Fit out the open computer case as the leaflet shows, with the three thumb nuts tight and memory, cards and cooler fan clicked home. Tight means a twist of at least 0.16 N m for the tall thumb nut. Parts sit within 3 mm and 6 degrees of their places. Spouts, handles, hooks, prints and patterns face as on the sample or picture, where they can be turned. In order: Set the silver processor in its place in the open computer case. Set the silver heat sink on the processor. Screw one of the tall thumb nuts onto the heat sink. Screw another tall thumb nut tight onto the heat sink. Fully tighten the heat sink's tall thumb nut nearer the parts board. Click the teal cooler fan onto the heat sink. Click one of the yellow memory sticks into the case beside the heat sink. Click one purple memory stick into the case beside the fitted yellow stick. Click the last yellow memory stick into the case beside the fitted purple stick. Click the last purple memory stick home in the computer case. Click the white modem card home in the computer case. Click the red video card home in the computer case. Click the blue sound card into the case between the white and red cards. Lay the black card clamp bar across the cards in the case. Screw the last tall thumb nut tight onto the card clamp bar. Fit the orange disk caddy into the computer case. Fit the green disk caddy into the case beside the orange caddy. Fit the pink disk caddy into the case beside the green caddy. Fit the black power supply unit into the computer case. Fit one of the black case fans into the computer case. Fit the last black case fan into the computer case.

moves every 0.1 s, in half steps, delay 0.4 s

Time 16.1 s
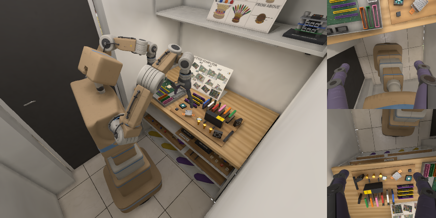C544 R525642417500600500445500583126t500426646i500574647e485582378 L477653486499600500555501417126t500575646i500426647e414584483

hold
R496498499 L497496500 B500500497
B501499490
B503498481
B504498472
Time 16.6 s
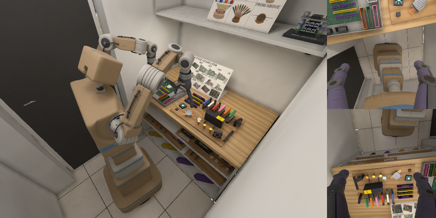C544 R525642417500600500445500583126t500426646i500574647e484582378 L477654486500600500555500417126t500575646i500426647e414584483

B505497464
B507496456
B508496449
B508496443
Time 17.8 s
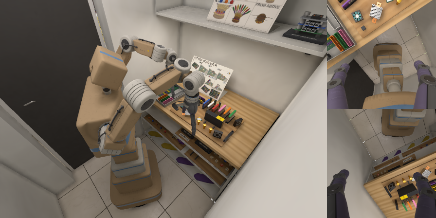C544 R526642367500600500484500599126t500426646i500574647e474582348 L511653449500600500516500401126t500575646i500426647e453584472

B511493421
B511493420
B510493426
B510493429
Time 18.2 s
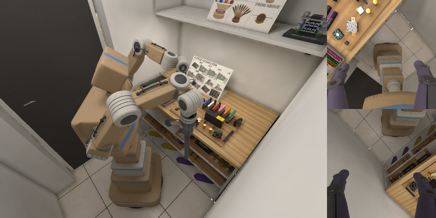C544 R518642338500600500508500600126t500426646i500574647e462582334 L523653422500600500492500400126t500575646i500426647e472584459

B509494432
B508495437
B508495444
B507496452
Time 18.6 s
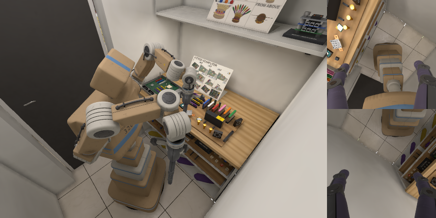C544 R503642315500600500531500595126t500426646i500574647e448582323 L528653395500600501469500405126t500575646i500426647e487584443

B506497459
B505497466
B504498475
B502499482
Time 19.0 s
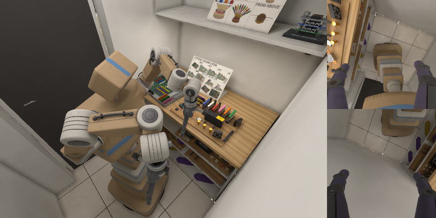C544 R489642300500600500547500588126t500426646i500574647e436582317 L527653374500600501453500412126t500575646i500426647e495584429

B501499491
L498498505
hold
hold
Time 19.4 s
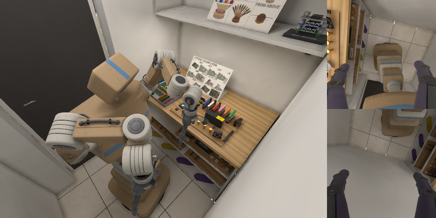C544 R482642293500600500554500584126t500426646i500574647e430582315 L526653365500600501446500416126t500575646i500426647e498584422

E504501
E524507
E555515
E588524
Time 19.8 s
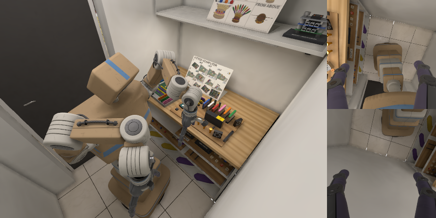C544 R481642293500600500555500584126t500426646i500574647e430582315 L526653364500600500445500416126t500575646i500426647e498584421

E611530
E616532
E602528
E571520
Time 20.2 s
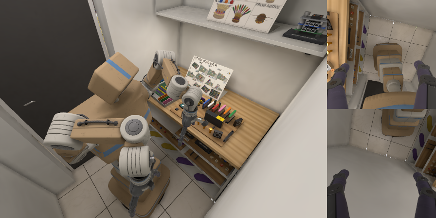C544 R481642293500600500554500584126t500426646i500574647e430582315 L526653364500600500445500416126t500575646i500426647e498584421

hold
hold
hold
hold
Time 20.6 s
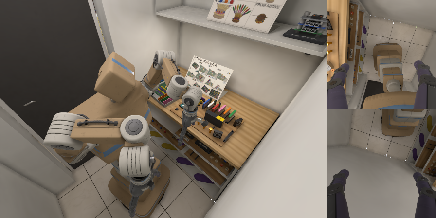C544 R481642293500600500554500584126t500426646i500574647e430582315 L526653364500600500445500416126t500575646i500426647e498584421

hold
hold
hold
hold
L495504503499498504500
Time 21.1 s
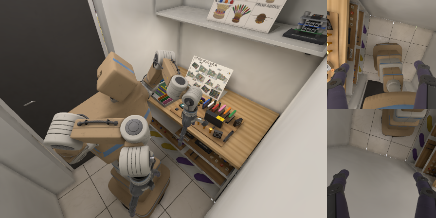C544 R481642293500600500554500584126t500426646i500574647e430582315 L526653364500600500445500416126t500575646i500426647e498584421

L493514504499496510500
L488522505497494516500
L484530505495492522500
L481538509496490528500
L476542509496486534500
L472544510495482538500
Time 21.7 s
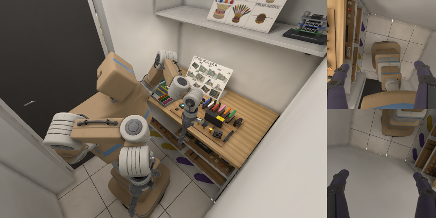C544 R481642293500600500554500584126t500426646i500574647e430582315 L524656364493600499448496415126t500575646i500426647e502585422

L473540513496478541500
L472538516494474546500
L476536522495470549500e592590555
L484532526497466549500e585602564
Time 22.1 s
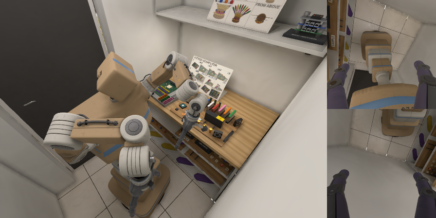C544 R481642293500600500554500584126t500426646i500574647e430582315 L519666365470595494460482410126t500575646i500426647e517592428

L493530531499460550500e575610577
L503526537500456546500e557612588
L515528546505450545500e540614602
L528532559507446544500e519612615
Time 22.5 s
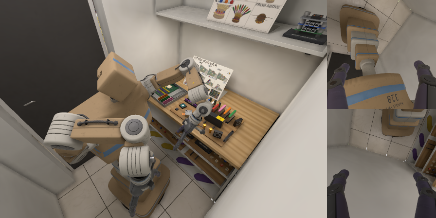C544 R481642293500600500554500584126t500426646i500574647e430582315 L513674369441579481490470405126t500575646i500426647e537610440

L537538570512442541500e497606620
L544542582518438537500e476588626
L545548598524436532500e456566631
L544550610530438526500e440542622
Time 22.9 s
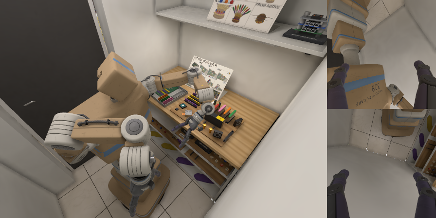C544 R481642293500600500554500584126t500426646i500574647e430582315 L516680378429557458534477409126t500575646i500426647e545634463

L542552622537436522500e429518616
L535548630541438517500e420492605
L525542637545442512500e418468590
L516532639550448507500e421446572
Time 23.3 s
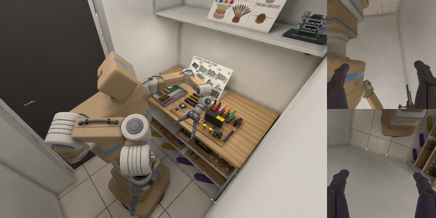C544 R481642294500600500554500584126t500426646i500574647e430582315 L527690398442550436576504435126t500575646i500426647e536649492

L510522637554452502500e428428551
L505510627553458497500e438422533
L500500621554462496500e445414517
L498488608552470495500e460414500
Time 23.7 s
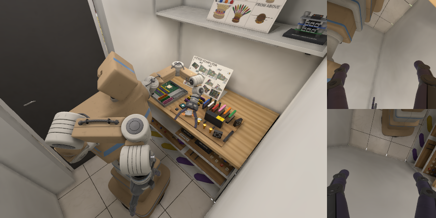C544 R481642294500600500554500584126t500426646i500574647e430582315 L534700428467568435594527480126t500575646i500426647e517642513

L497482597550476494500e471416487
L495476584547480491500e478422476
L496474568540486491500e485430473
L498474556536490492500e493436469
